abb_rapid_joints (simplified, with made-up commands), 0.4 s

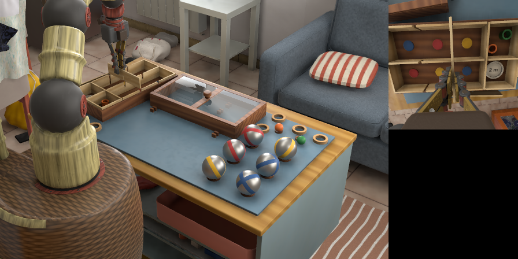R joints -33 46 20 60 0 54 131, 662 405 105, 0 0 -100, -99 15 0, 3. Torso joints 291. Base. Camera -704 -912 1045, 68 49 -54, 58 -82 0
MoveAbsJ [-32.6,45.9,19.6,59.7,-0.1,54.5,131.0], v10, fine, tool0;
g_MoveTo 3.4;
Set_torso [290.8];
Set_base [0.0,0.0,0.0];

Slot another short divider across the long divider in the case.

MoveAbsJ [-32.6,46.6,20.0,59.6,-0.1,53.6,131.0], v30, fine, tool0;
g_MoveTo 0.0;
